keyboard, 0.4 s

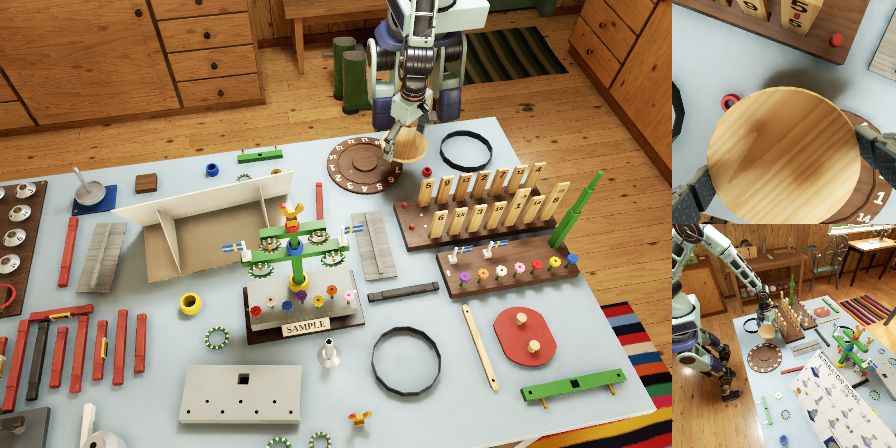R 196 998 990, 0 100 -1, -70 -1 -71, 128. Base. Camera 1108, 0 81 58, 100 0 0

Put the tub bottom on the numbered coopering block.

> a85 f25 w40 q7 x8
